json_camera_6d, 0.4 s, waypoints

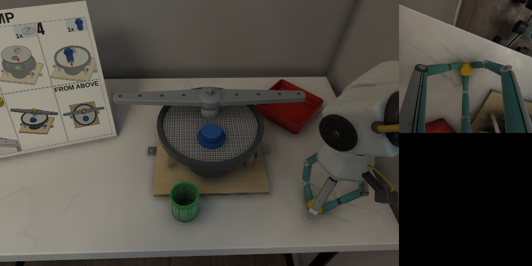R 232 146 606, -1 66 75, -99 -12 8, 23, tips 0 -18 198, 16 9 199, -16 9 199. Base. Camera 560, 1 -66 -75
{"arm": {"position": [0.232, 0.146, 0.606], "rotation": [-0.140, 0.744, -0.653, -0.990, -0.115, 0.082], "gripper": 0.023, "thumb": [0.000, -0.018, 0.198], "index": [0.016, 0.009, 0.199], "middle": [-0.016, 0.009, 0.199]}, "base": [0.000, 0.000, 0.000]}

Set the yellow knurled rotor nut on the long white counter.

{"arm": {"position": [0.233, 0.145, 0.606], "rotation": [-0.140, 0.743, -0.654, -0.990, -0.115, 0.082], "gripper": 0.024, "thumb": [0.000, -0.019, 0.198], "index": [0.016, 0.010, 0.199], "middle": [-0.017, 0.010, 0.199]}, "base": [0.000, 0.000, 0.000]}
